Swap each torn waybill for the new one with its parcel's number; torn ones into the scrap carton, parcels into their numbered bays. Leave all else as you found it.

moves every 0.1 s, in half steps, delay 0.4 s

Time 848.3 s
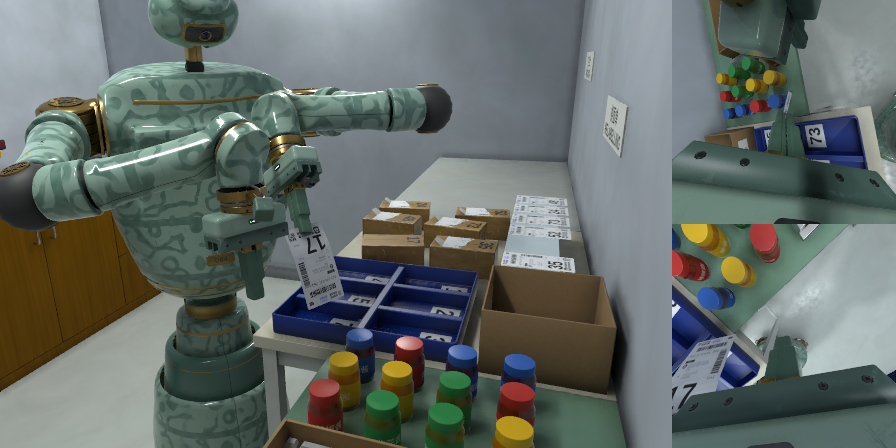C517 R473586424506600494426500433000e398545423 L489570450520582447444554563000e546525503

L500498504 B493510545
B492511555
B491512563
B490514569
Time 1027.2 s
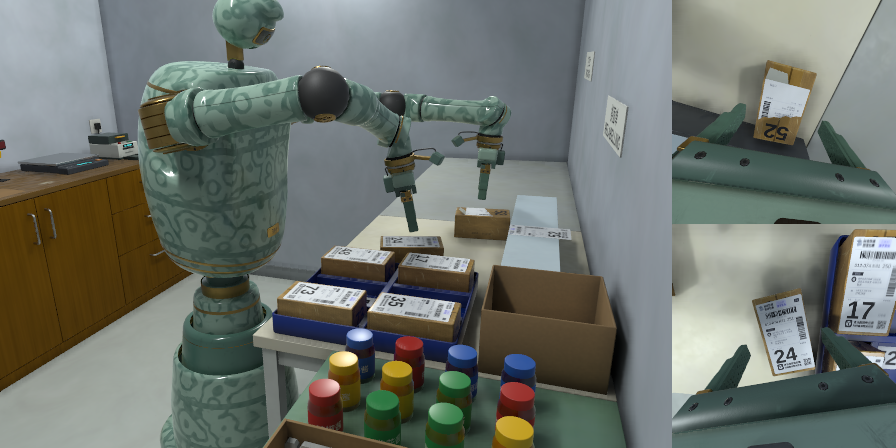C517 R546596541521598498492500400100e497516485 L601593600493600501526500597101e542534635

R504556500500500494500 L503566497500504500500
R503570499500500496500 L503582497
R500566500 L503576499e499532480
R497542503 L498548499e499518487
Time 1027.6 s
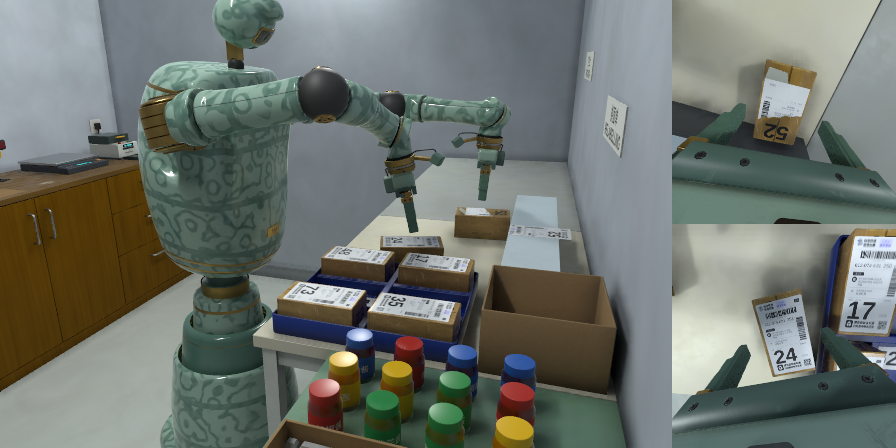C517 R546597541521598498492500400100e497517485 L601594600494600502526500597101e541535635

R497516501 L498518499
R498502499
hold
hold
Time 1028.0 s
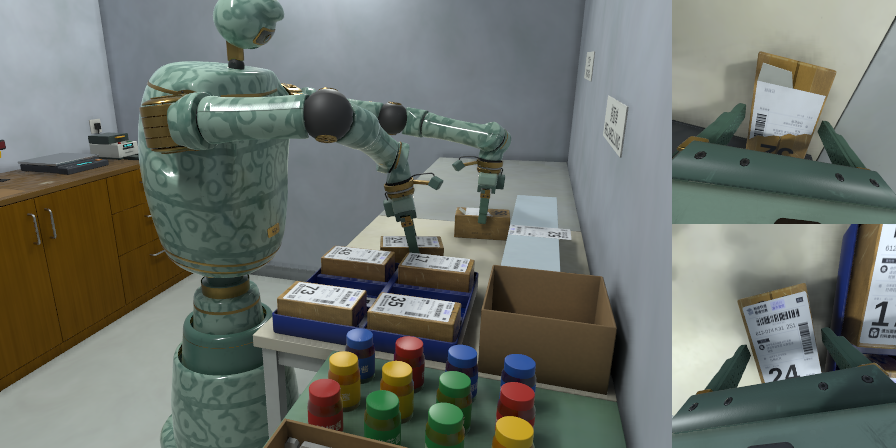C517 R547611541523597498492500400100e499526486 L602611600493600502528500596101e542542630

R500500500500500500479 L499498502500500500477
hold
hold
hold
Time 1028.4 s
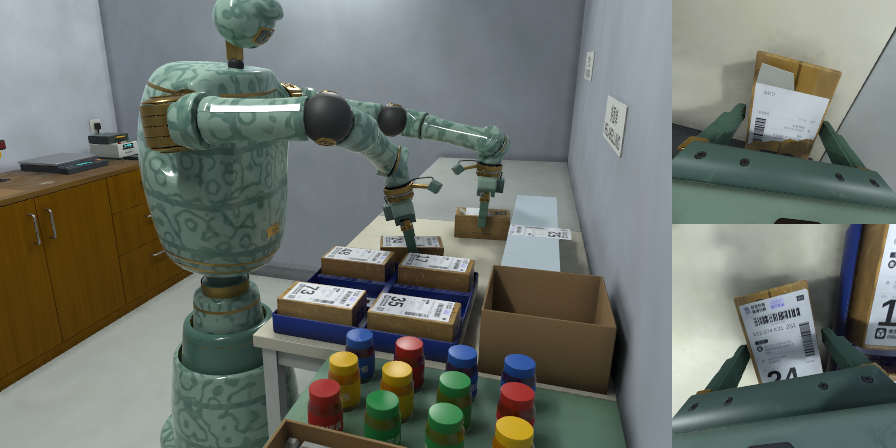C517 R547612541524597498492500400100e499527487 L602612599493600502528500596101e541543629

hold
R497498501500500500495 L498500499500500500495
R497492501 L498496499
R498460499 L493486501
R499424497 L487472506
R499408493500502500500 L483464506
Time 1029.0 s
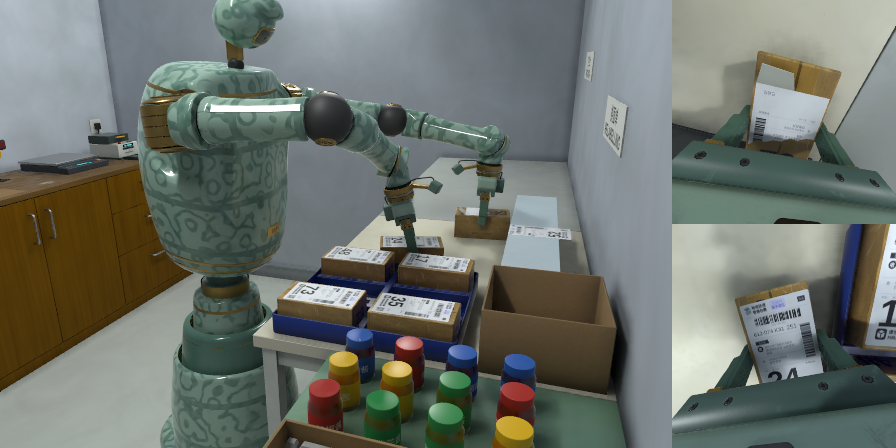C517 R547612541524597498492500400082e499527487 L602612600493600502528500596082e541543629

R499412480500504500500e486440481 L485466505
R506438448500508500500e480452464 L490480503
R509464419500514500500
R511484403500516500500 L498496499
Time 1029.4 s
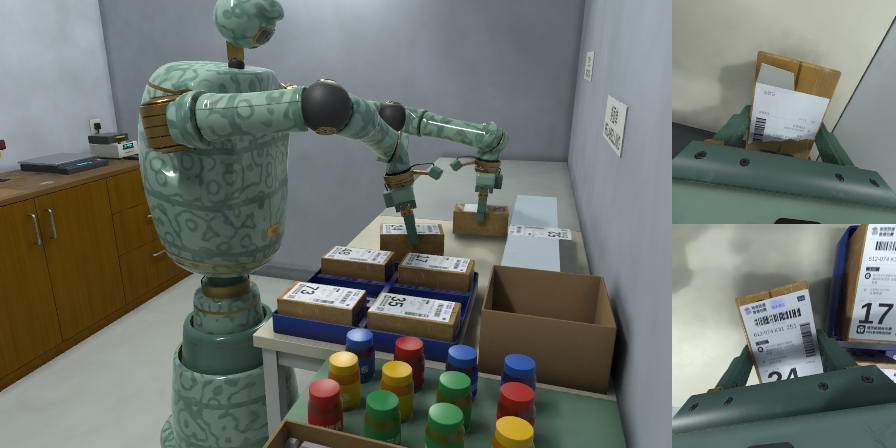C517 R547602541524597498492500400082e498522485 L600608600493600502528500596081e541542633

R511494399500516500500
R510498401500518500500
R510496401500518500500
R511496405498516499500
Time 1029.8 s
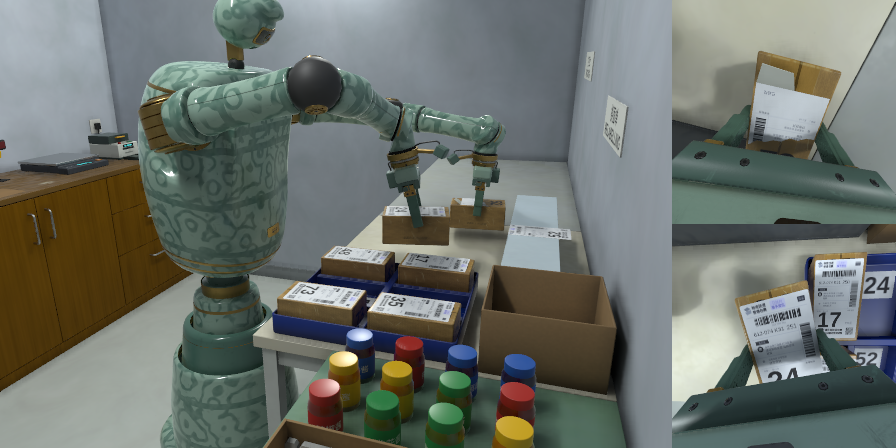C517 R548590528524597496484500401082e494512477 L599605601493600502528500596081e540540637

R509498415498514499500
R505498444500510500500e483496478
R502498473e491496490
hold
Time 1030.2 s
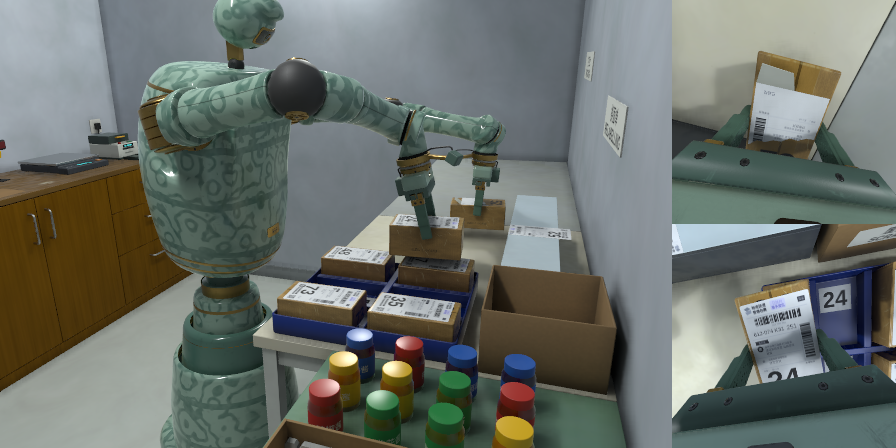C517 R551590506523597493471500404082e487513464 L599605601493600502528500596081e540540637

R498498499
hold
hold
hold
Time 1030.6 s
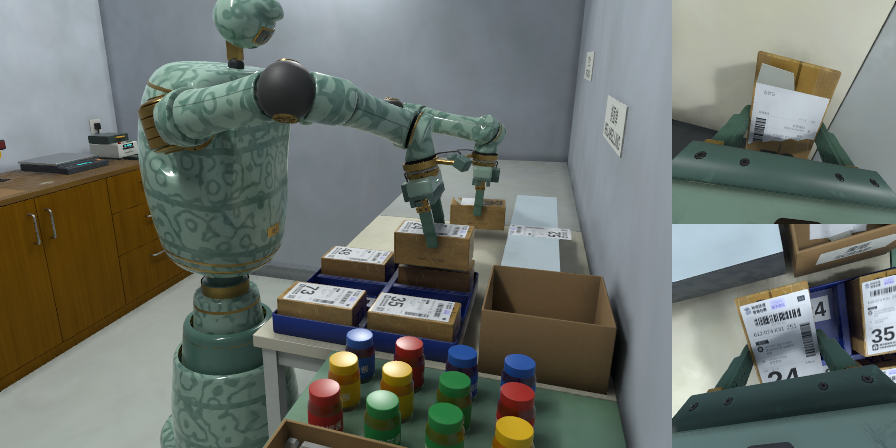C517 R552590495522597492466500406082e484513459 L599605601493600502528500596081e540540637

hold
R499496502
hold
R497496501
hold
R497498501
hold
R491498479 L485498483
R477498441 L459498451500496500500
R469508423 L442496431501494498500
R471526428 L436496424500494500500e499490502
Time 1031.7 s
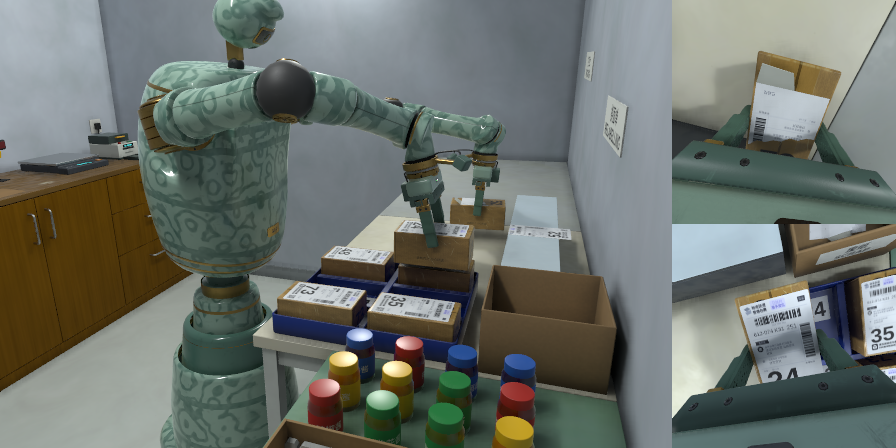C517 R552590495522597492465500406082e484513459 L599605601493600502528500596081e540540636

R480546453 L436498424499492502500e505490489
R490560481 L438500425499494502500e505494483
R497566497 L436500424498494499500e507496477
R500564500 L433500425500494500500e504496474
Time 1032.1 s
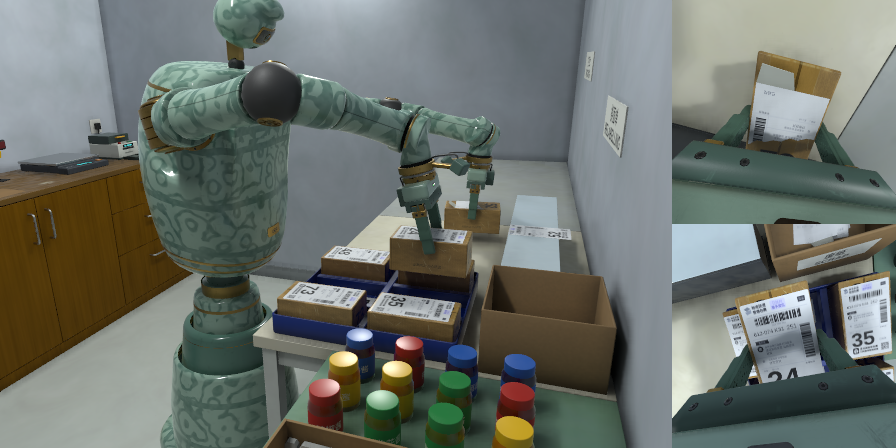C517 R548591485523597492466500406082e478515451 L591605592494600502525500597081e540540638

R500550500 L432500427499494502500e506498468
R499526502 L434504430499494502500e506498464
R497508501501500498510 L433506432500494500500
L432504429498494499500
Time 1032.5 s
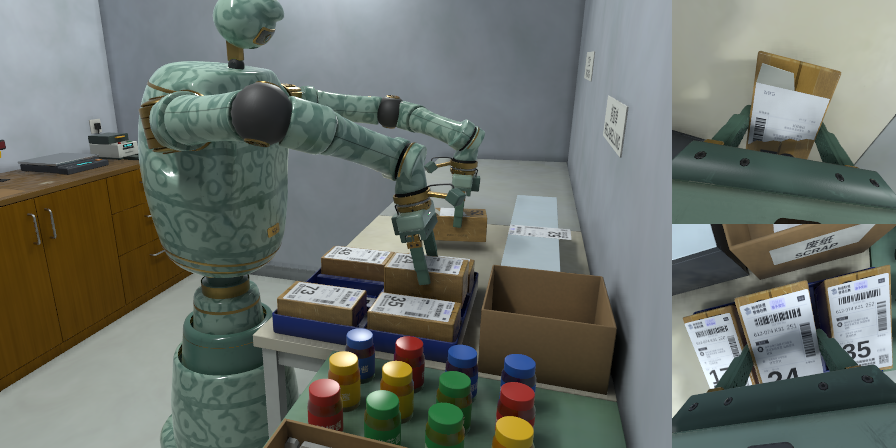C517 R546603479522597492466500406082e476522448 L577605575494600501520500598081e541538635

L430506428498494499500
L431506431500494500500
R502480501 L439512438500494500500
R504444500 L451520450
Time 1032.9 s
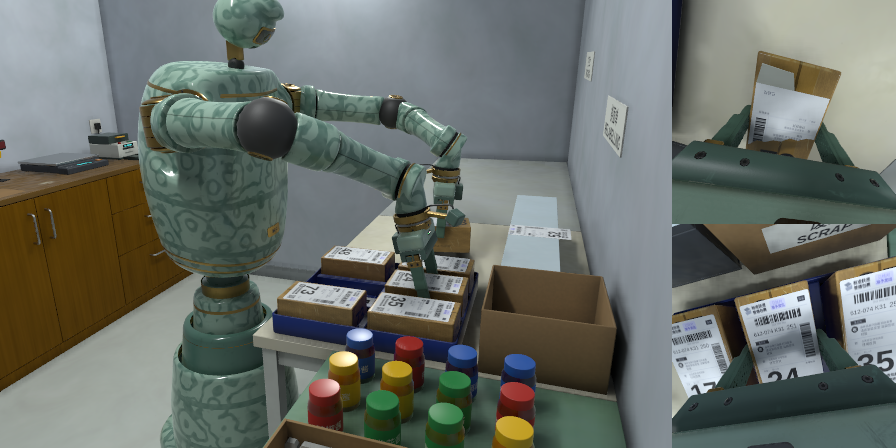C517 R546611479523597492466500406091e477526448 L562607560493600502516500599081e542538627

R497424512504510500500e492448499 L467522469499498502500
R481424536513524499500e488446497 L485514490
R469440556520538498497 L496506498498500499514
R461456569527546498500
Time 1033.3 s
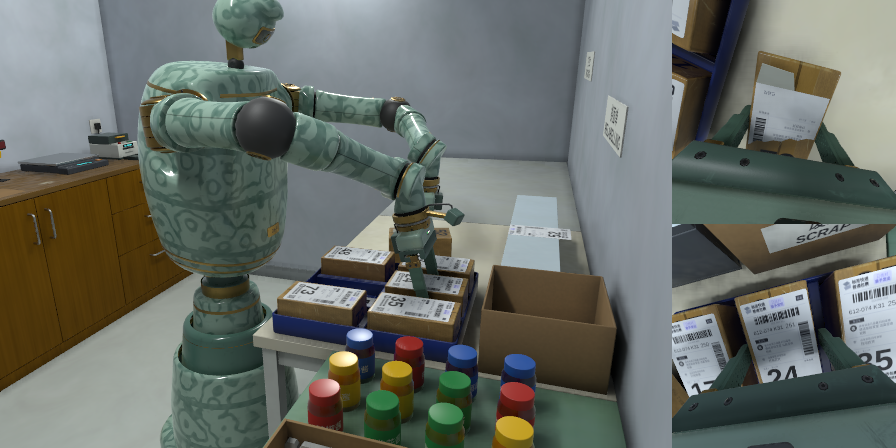C517 R546609479523597492466500406092e476526448 L548609545494600501511500599081e543539615

R457472573529550497500
R456482577531552498500
R455488579531552498500 L497498501500500511500
R455494579531552498479 L495498502503500529500
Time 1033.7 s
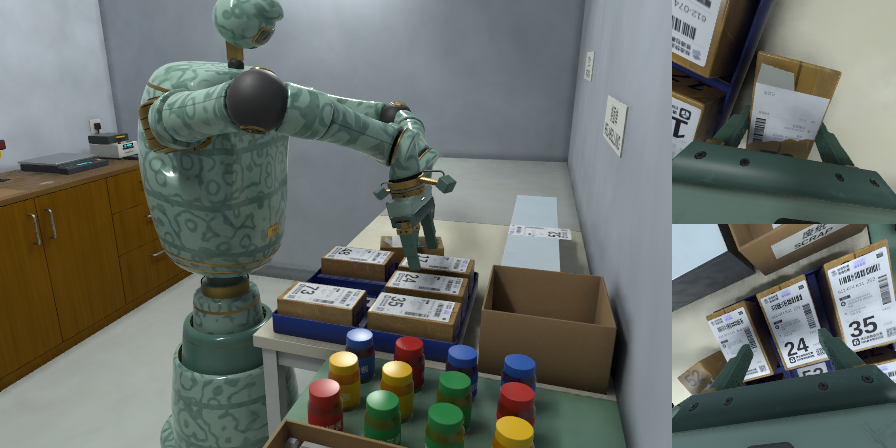C517 R543594486524597497450509414092e474515447 L543612541493600501510500600090e542541611

R456498577529552497466 L493500501505500541500
R457500575530552495500 L493498501503500545500
R459504579532552496485 L494496500503500536500
R464508584532550496500
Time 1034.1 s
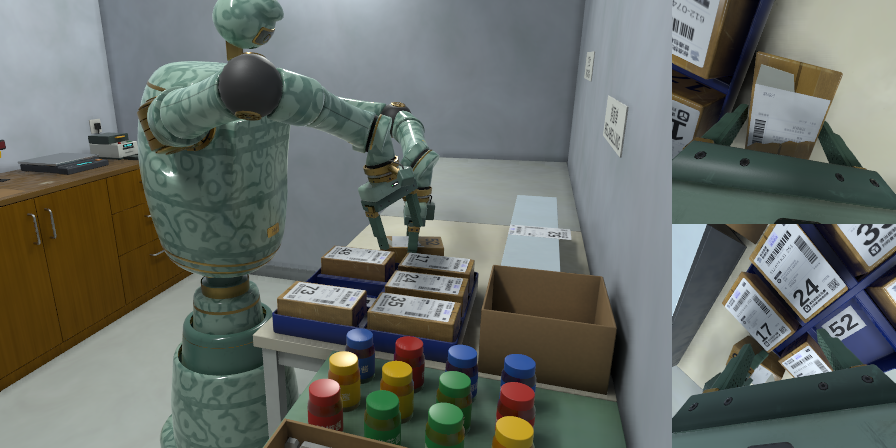C517 R534589502528596508422527443089e472511447 L543613541490600501510500599095e542542611

R476518590524540495484 L498500499500500504481
R499530592514524493500
R510530571507512494500
R506514533
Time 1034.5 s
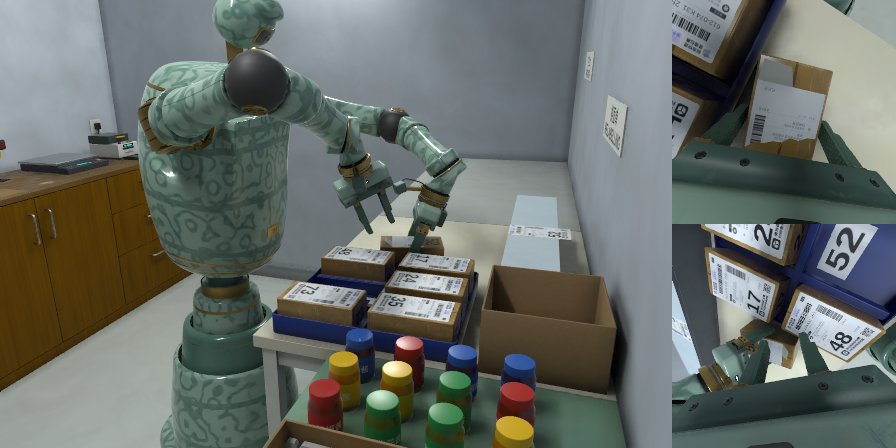C517 R524590519537592517409539485040e475510450 L542612541461592504510500599095e541545606

L500500500499500497493
L500500500499500497504
R500500500
hold
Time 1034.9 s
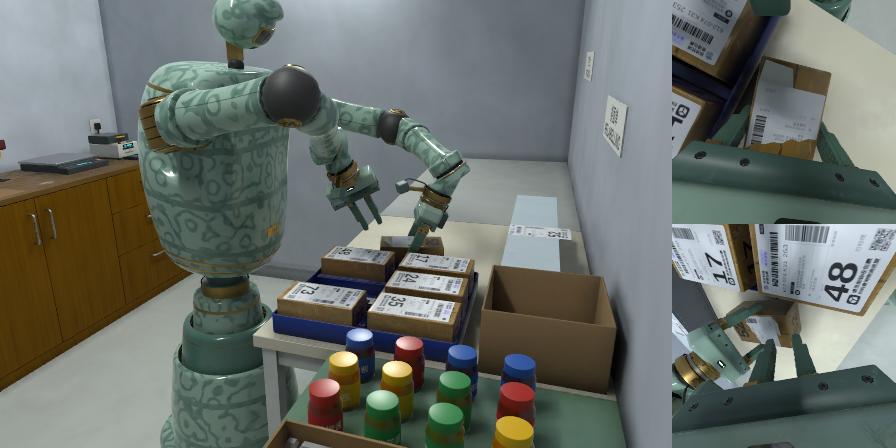C517 R523595538544587519410544508024e487516462 L542612541459591504510500599081e541546605

hold
hold
L499498502500500500500
hold
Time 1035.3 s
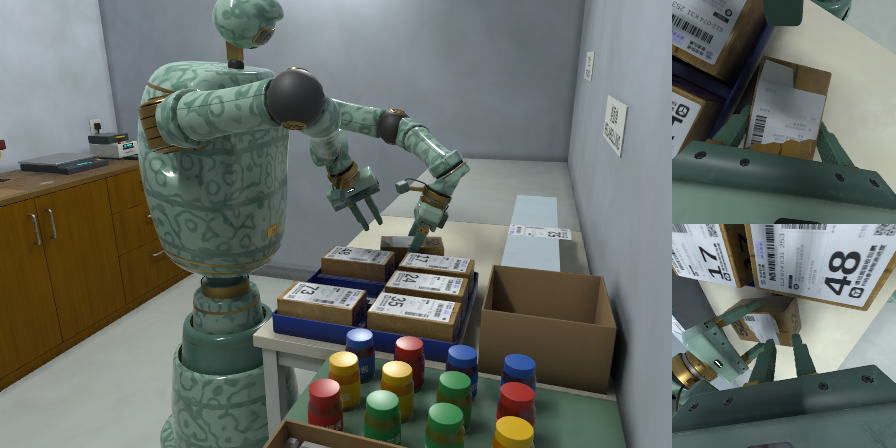C517 R523595538545587520411544509024e487517462 L542612541459591504510500599081e541546606

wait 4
R499500497
hold
hold
hold
R513514501500500496500
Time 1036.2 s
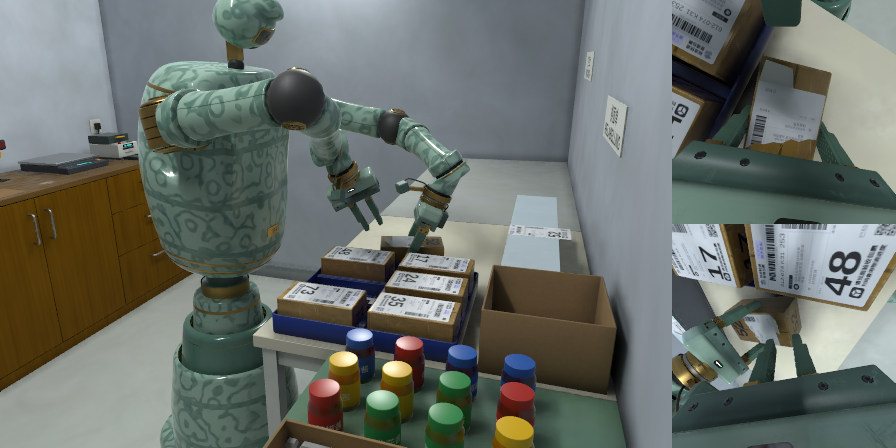C517 R523595538545587520411544509024e487517462 L542612541459591504510500599081e541546606

R528530501500500494500
R534536501499502491500
R532532500499502491500
R526520500500500494500
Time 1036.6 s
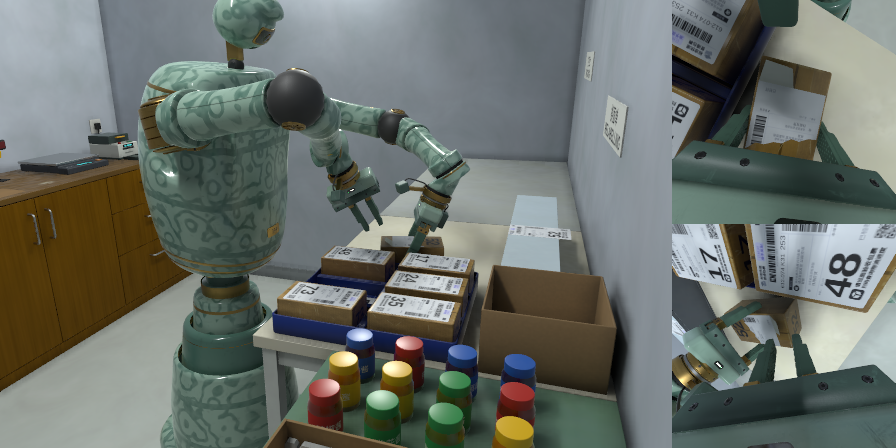C517 R523596538545587520411544509024e487517462 L542612541459591504510500599081e541546606

R522508500
R516500498
R518498499499500497494 L494500498
R520488498
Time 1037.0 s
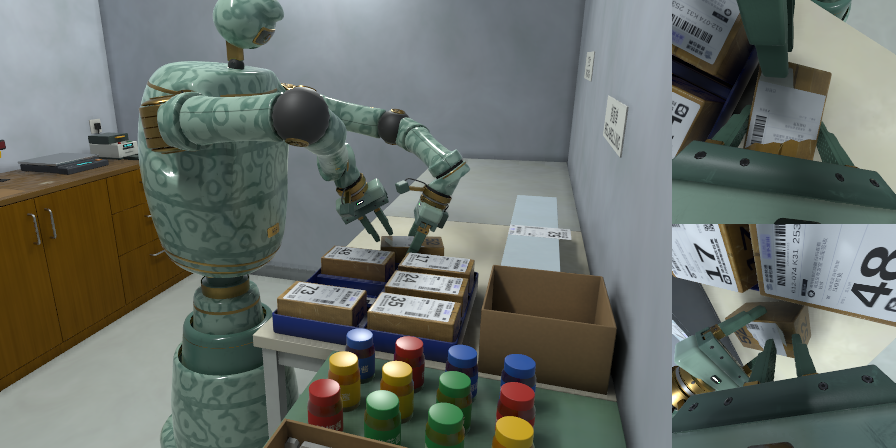C517 R530603538550585519413549509024e489525463 L542612541459591504510500599081e541546606

R515482500501502498481
R497488501
R491496501
hold
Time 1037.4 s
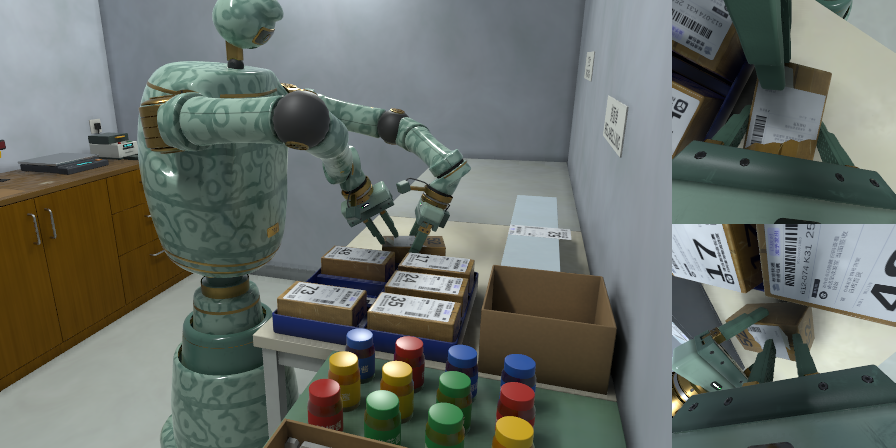C517 R533603538550585519413549509019e489525464 L543612541460591504509500600082e541546606

R495496502499500497500
R496494505485500500500 L501504503
R495492507471500501500
R496492509467500502500
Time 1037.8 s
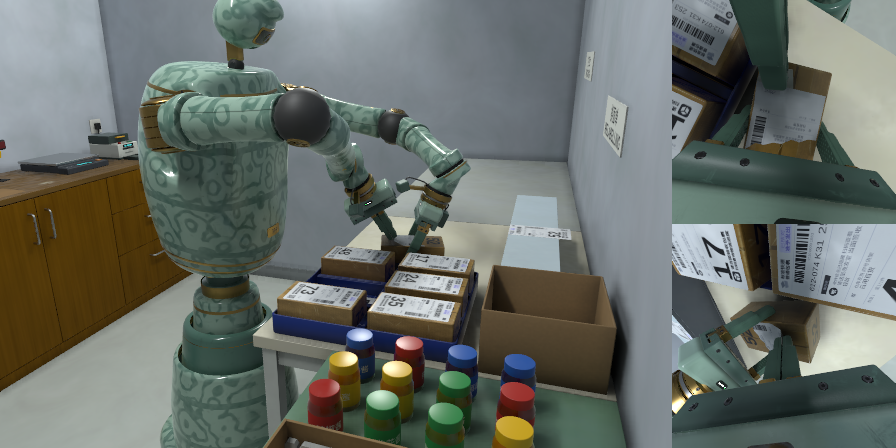C517 R534602538550585519413549509000e489524464 L542612541459591504511501599081e541545606

R496492509466500504500
R497492507464498503500 L502506501
R496492509464498503500
R496492509466498504500
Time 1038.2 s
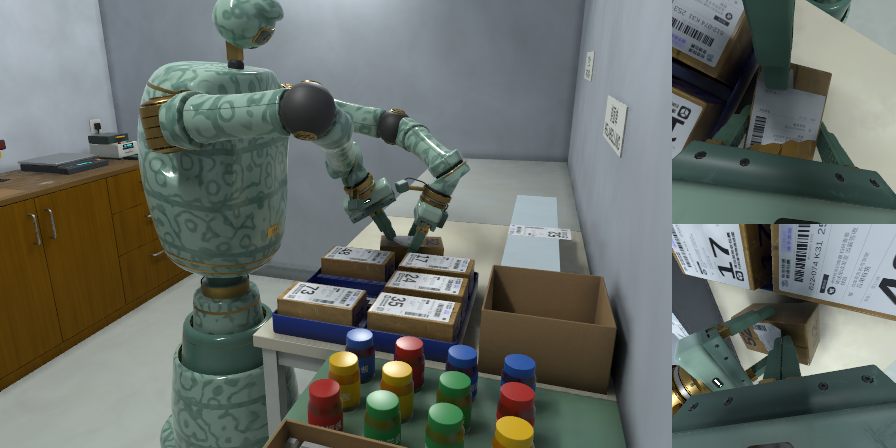C517 R533602538549586509413549504000e492521470 L542612541459591504511501599081e541546606

R498492510467498502500
R498494510465498501500e507492574
R497494512464498503500e506510569
R497494512464498503500e505520562
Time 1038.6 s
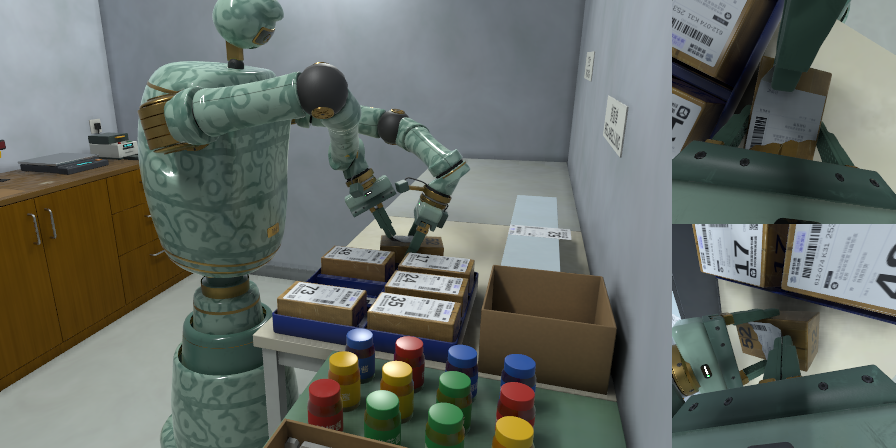C517 R534602539547587486412546491000e497514487 L542612541459591504511501599081e541546606

R497492512469498502500e503524555
R497480514480498501500e502518527
R498472514e502510501
R497474512e501504492
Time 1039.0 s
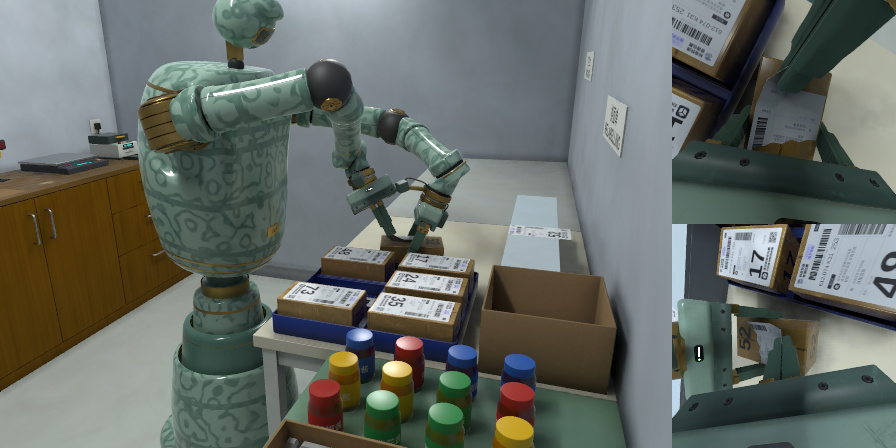C517 R534602541544582463410539480000e499514503 L542612541459591504511501599081e541546606

R497476507e501502487
R498482504e501504492
R501492503e501506492
Re502508496
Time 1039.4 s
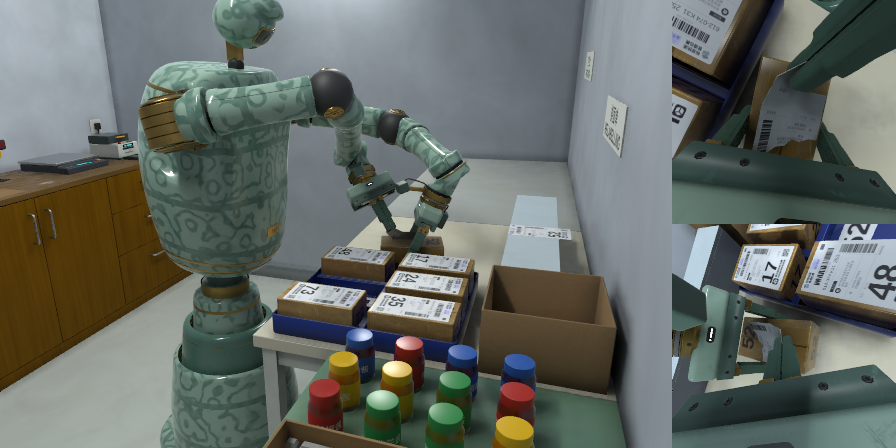C517 R534598543543575451410534474000e500518510 L542613542459591504511500599081e541546606

hold
hold
L500500500501500498517
hold
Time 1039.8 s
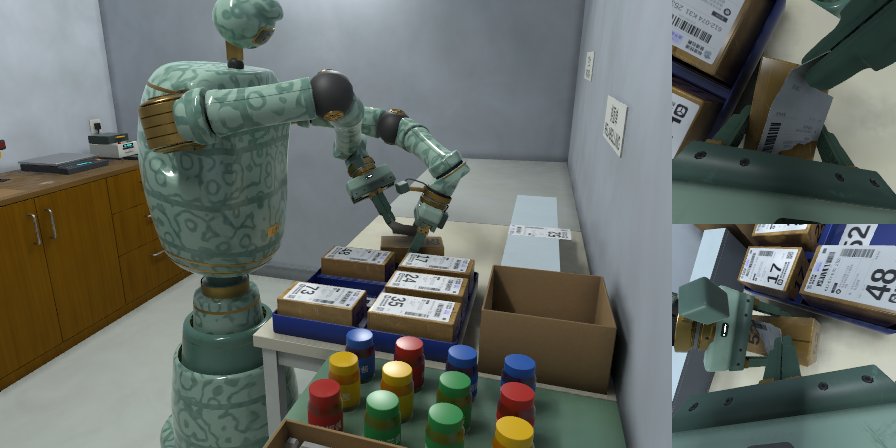C517 R534595544543576451410534473000e500518508 L542613541459591504510500599081e541546606

hold
R497498501
hold
hold
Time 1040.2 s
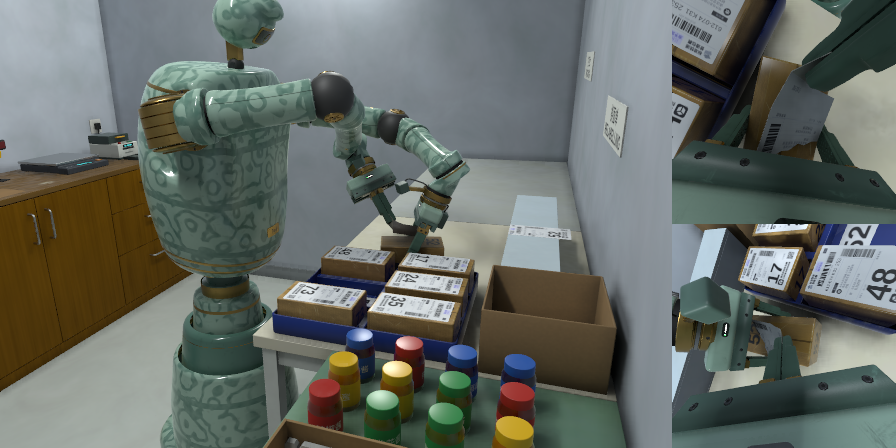C517 R534595544543576451410534473000e500519507 L542613541460591504510500599086e541546606

R499496497505500498500 L500494500
R492482484525498493500 L512466498
R486464466546496487500 L522434498499498497500
R492458441550498484500 L528420501502490494500e509442506
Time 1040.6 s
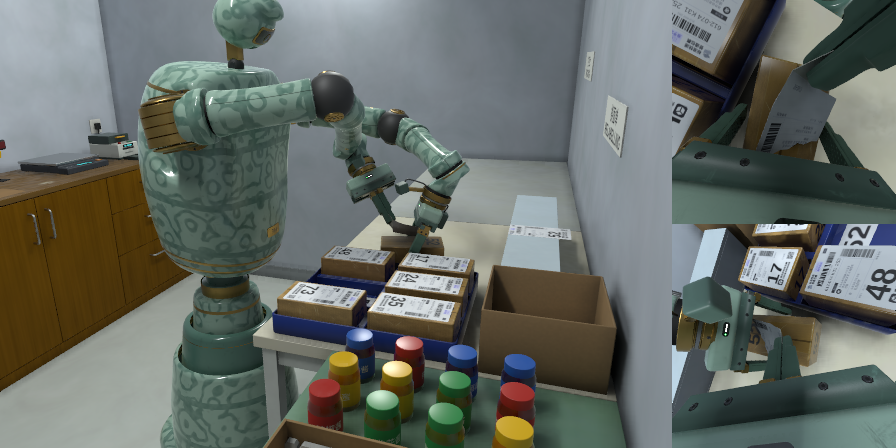C517 R534595544543576451410534473000e500519507 L542613541460592504510500599098e541546606

R505462420540502486500 L529422508506478491500
R516470407526508489500 L528438520511460489500
R525478400515512491500 L524456531513444488503
R530482400509514493500 L520470536515436489500
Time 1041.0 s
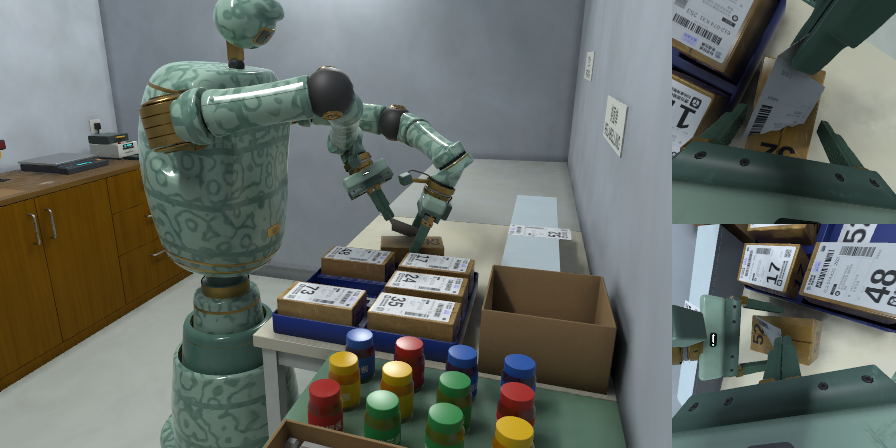C517 R532591541548581466412543479000e499516493 L545605541461592504510500600098e542541606

R531484398507514492500 L518476535515434489500
R529484397506514491500 L518478535515434489500
R529484397507512494500 L515480536515436489500e496458537
R531482398507512494500 L517482537515436489500e494458530
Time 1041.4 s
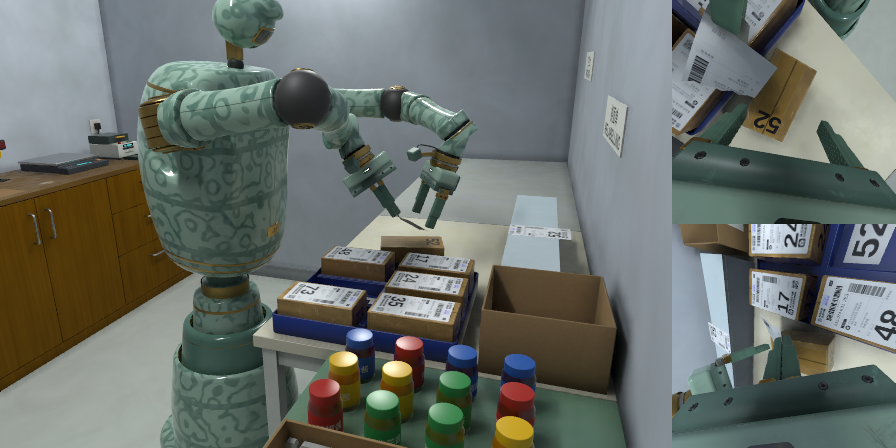C517 R536584521555582482416555494000e488517464 L551592545468595500481493598099e543530612

R531482398507514492500 L517480537515434491503e492460531
R530482400507514492500 L515480536514432493500e491464527
R530484400507514492500 L515484536512432492500e490464524
R535488402506512491500 L518484535511434494500
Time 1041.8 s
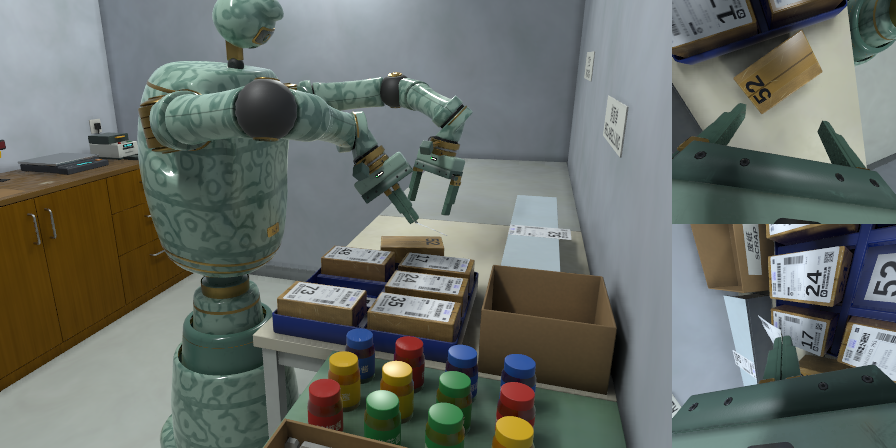C517 R542581498557580481419558506000e475520448 L555587553477597497435487575101e543521621

R539494408506512491500 L519484534511434494500
R550506419503510493500 L517486533509434495500
R560518432501506492500 L517488533507432494503
R566528449501502492500 L518490535506432496500e493490523
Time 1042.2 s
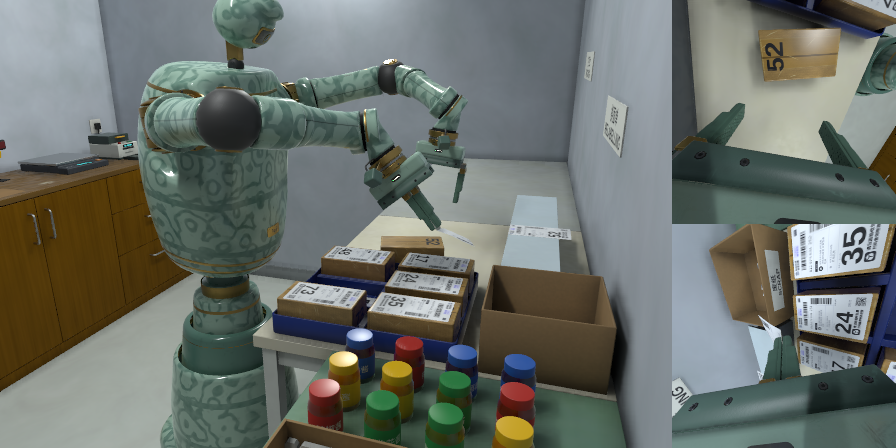C517 R549578476559578480424562518000e464522438 L559584561485599498406487532104e541513628

R570534461499502493500 L519490534506432496500e491492527
R572538467497502492500 L519490534504432495500e493494523
R565536472 L518490531502432496500e491496527
R538524485500498496500 L518492531502432496500e492498525
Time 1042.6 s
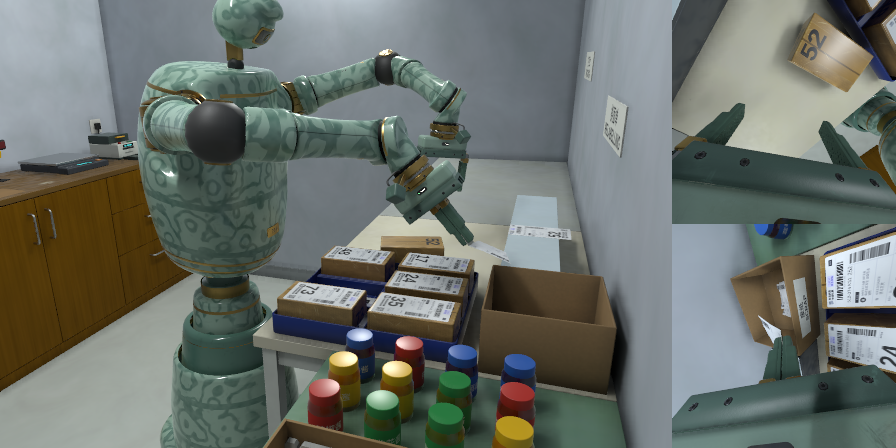C517 R560580457561576478428565525000e462527437 L563581568491600499402491480106e539507632

R513504499 L518492531502432496500e492500525
L516492530502432496500e491502527
R498498504498500499540 L518492531502432496500e495508524
L520492532502432496500e494504521
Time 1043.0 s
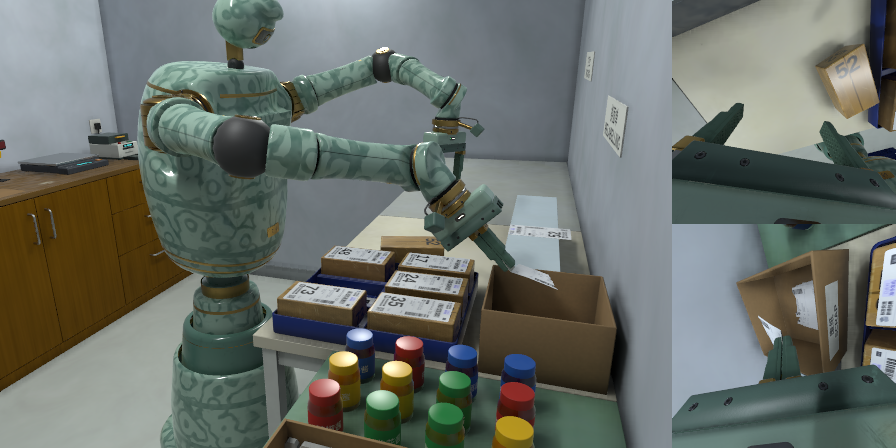C517 R575588449564573477431568525000e470533443 L567579575495600498425494434107e537506638

L520494532500432496503e491500522
L518494529500436496500e491494516
L514494525502444496500e496508516
L508494518501462498500
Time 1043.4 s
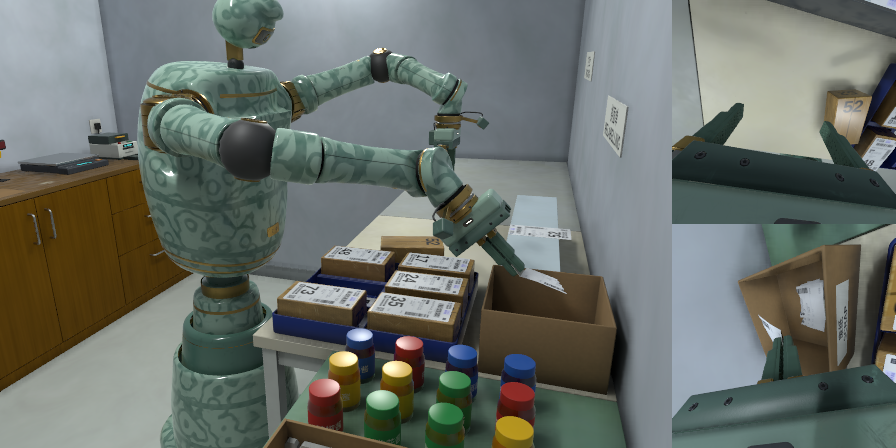C517 R576588448566572477432570524017e471533444 L572577582499600497468497405107e535506644

L504498510500480500500
R500498500
hold
hold
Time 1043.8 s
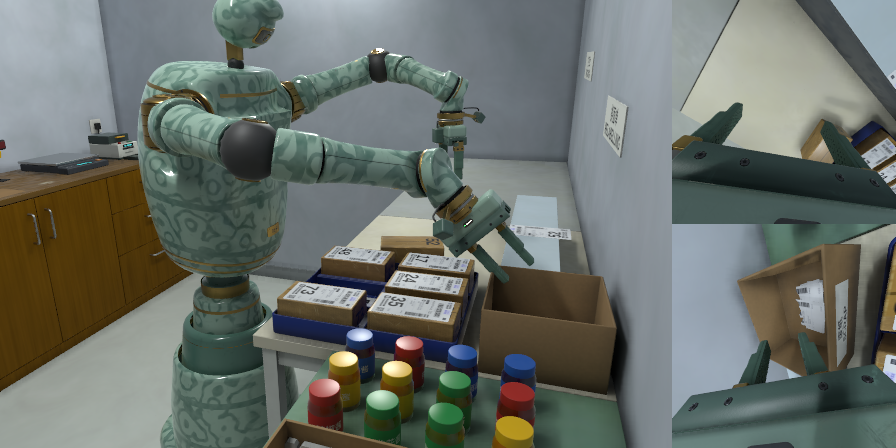C517 R576589448566572477432570524040e471534444 L576576588503600498516498401110e534507648

hold
hold
R462476508496492509500 L492500540504474500500
R425458519491482518497 L487500581508448501500e476502549
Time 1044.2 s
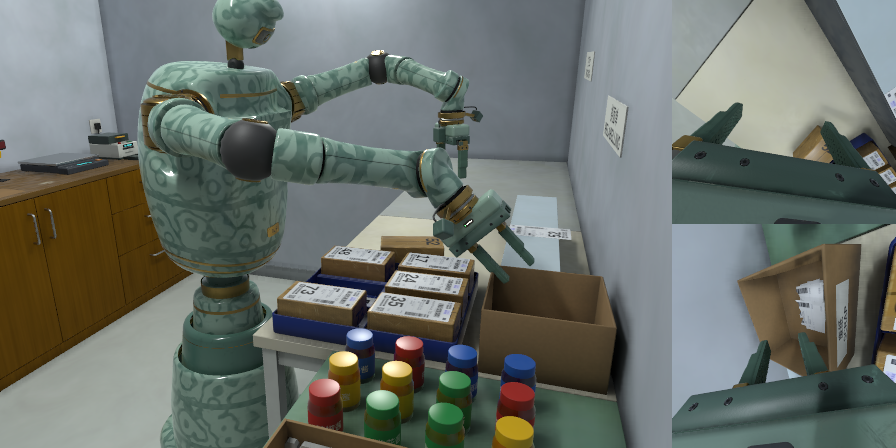C517 R577589448566572477432570524040e471534444 L576576589503600499525498403110e534507648

R420456539485470522500 L482498596509438504500e475518557
R435470554483458526495 L483500595509438504500e473524556
R458486561483450526500 L486502594511438505500e470518553
R473500567486448524494 L484500593511438505500e470516546
R483504573486448524500 L483498595511438505500
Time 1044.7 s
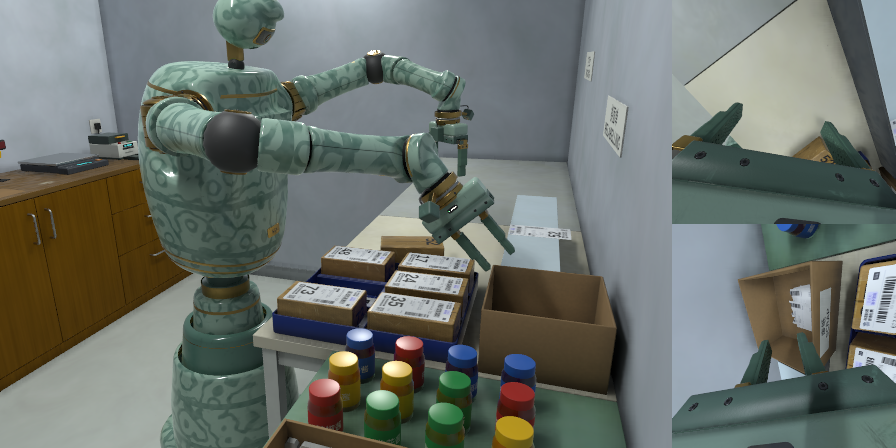C517 R567583451562576479425565514037e466530440 L575576600502600503548502412110e531507654

R488506573485446522495 L483500595511438505500
R493506571485446520500 L484500593509438504500
R492510568485448520495 L482500586509442504500e470520535
R491510570485448520500 L489500554507464503500e483518521
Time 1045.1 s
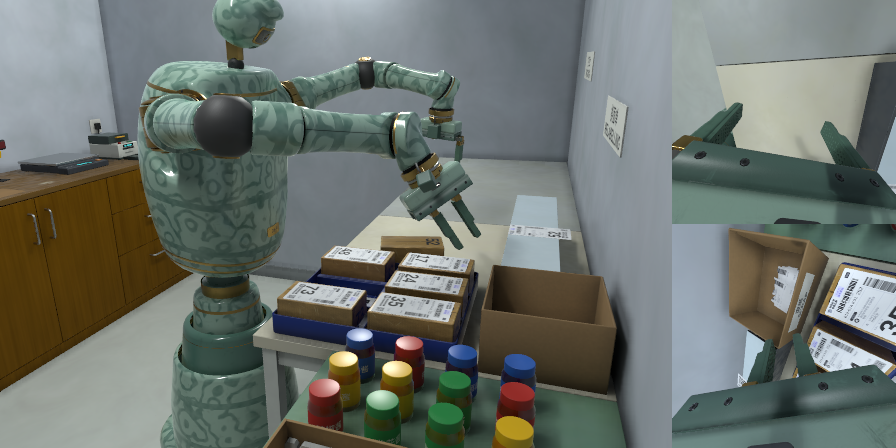C517 R559581465552585491416550477026e464524438 L572576621496599510583509444110e525511665

R491508570485446522495
R493508566487446523500
R493508566487448521497
R490508567485448520500
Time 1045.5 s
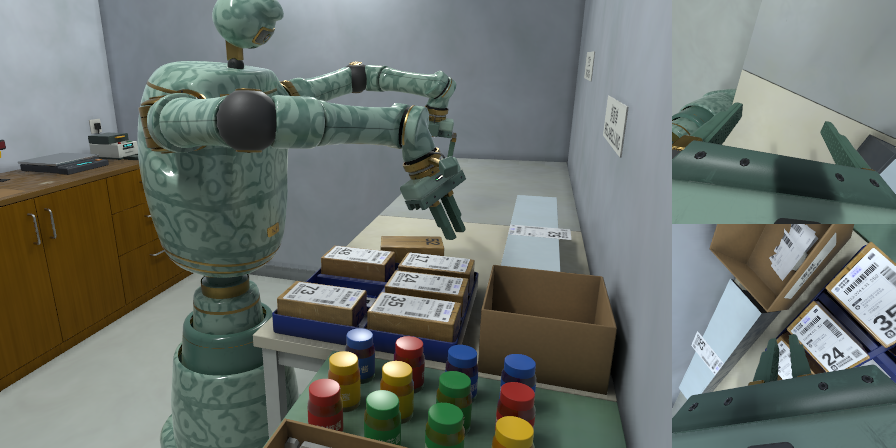C517 R557582481540592500427532440016e471523444 L569576640488598513598514486110e517515674

R491506565485448520494
R492506562486450518500
R493506555489456517500
R494504536493472512500
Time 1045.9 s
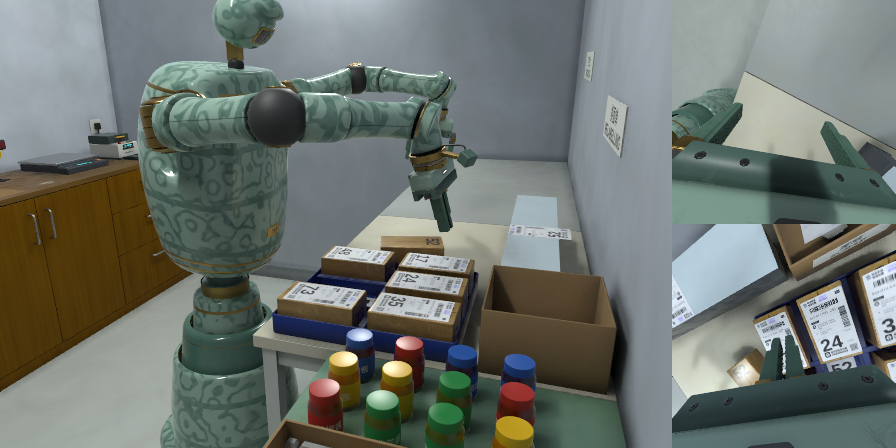C517 R555585496524597503453514413006e481523453 L569576640487598514598515487110e517515675

R495502517496486505500
hold
hold
hold
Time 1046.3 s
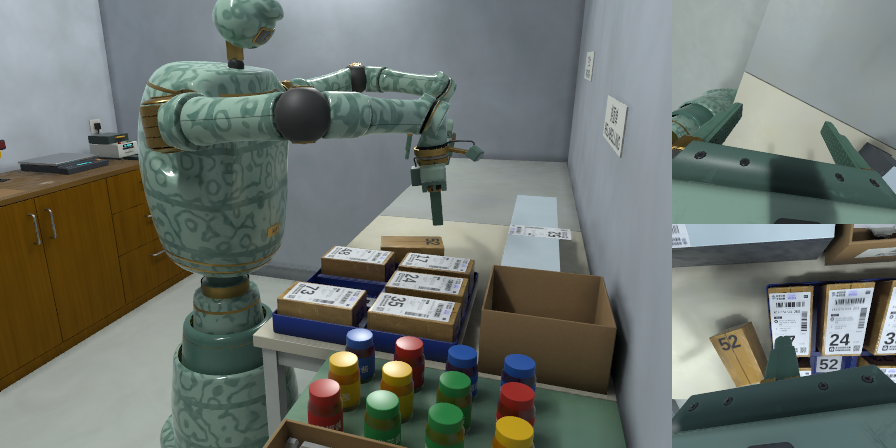C517 R554586508509600500486501401000e489523465 L569576640487598514598515487110e517515675

hold
R500498500
hold
B500500494
B501500484
B502500472
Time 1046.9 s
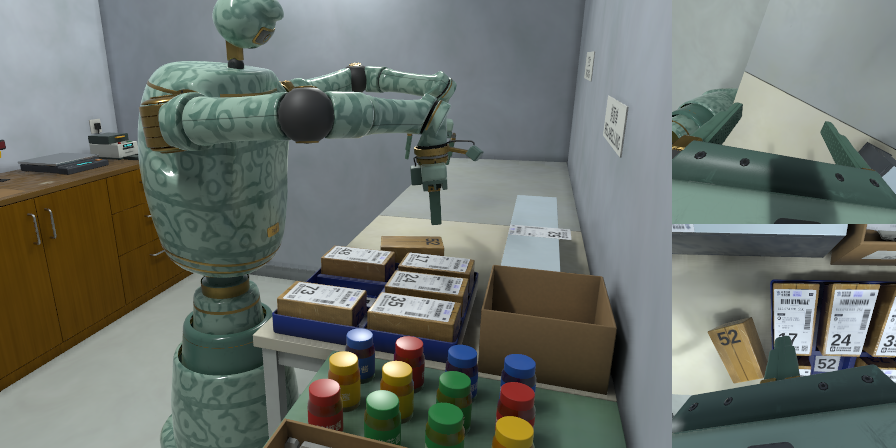C517 R554586510509600499489500401000e491524467 L569576640487598514598515487110e517515675

B503500461
B503501451
B504501443
B504500436
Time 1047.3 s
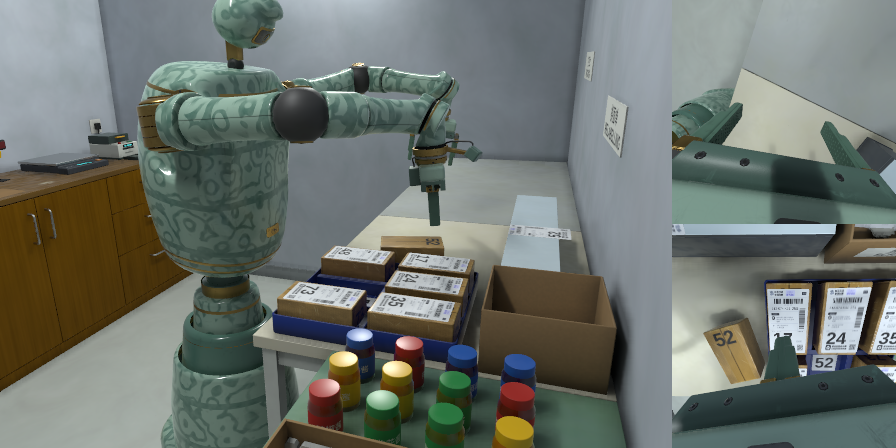C517 R552586506509600498486500401000e489523465 L571576636488598515598515484110e519515673

B505500430
B505501426
B505501423
B505500422
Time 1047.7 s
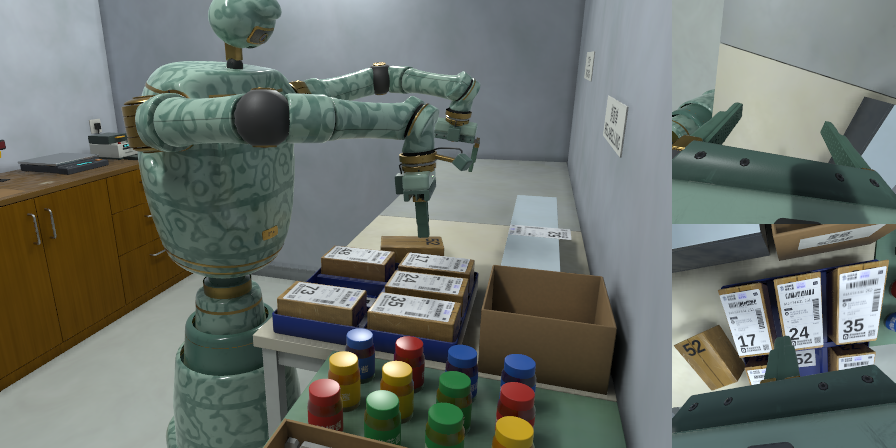C517 R542586486508600497471500404000e475523457 L582576612490598516594515469110e535515658

B505500424
B505501427
B504501432
B504500438
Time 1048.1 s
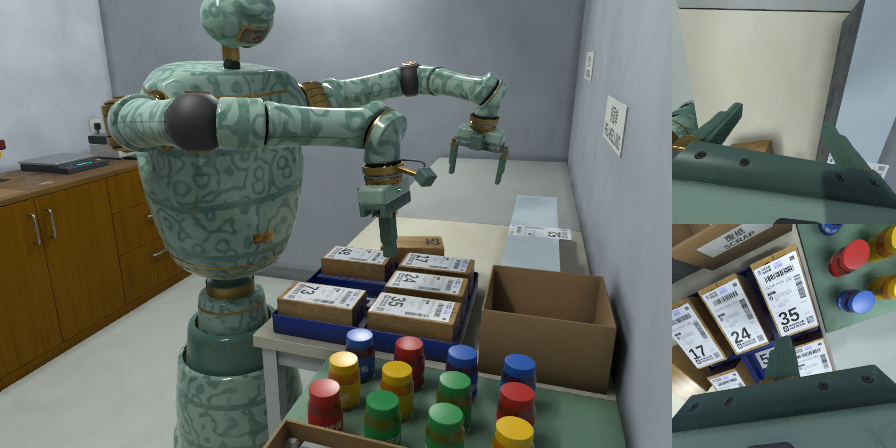C517 R522586461507600495450500414000e451523448 L590577574494598518584515448110e554515630

B504500446
B503501456
B502501466
B501500476
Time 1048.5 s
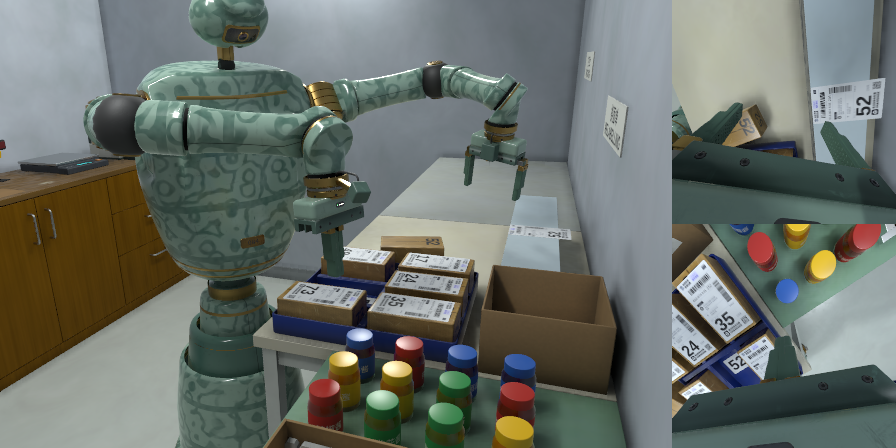C517 R499586442506600494432500427000e425524445 L589577538498598519571515431110e567515600

B501500488
hold
hold
hold
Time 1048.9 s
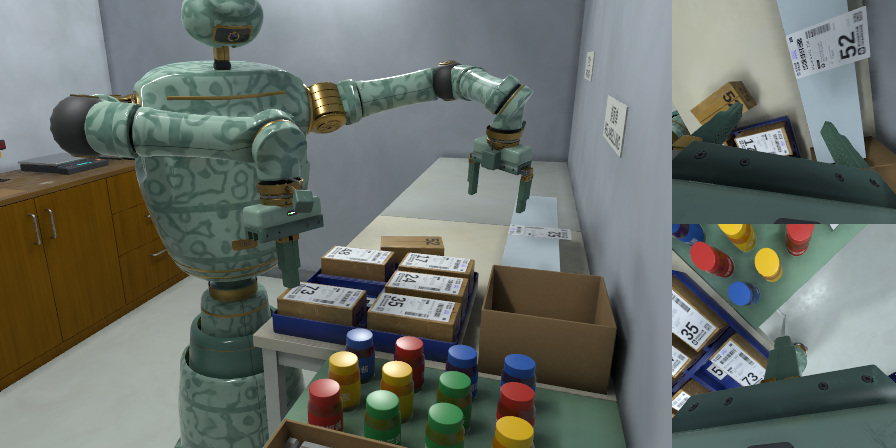C517 R484586433506600493423500436000e409524446 L585576517501598519562515423110e571515579

hold
hold
hold
hold
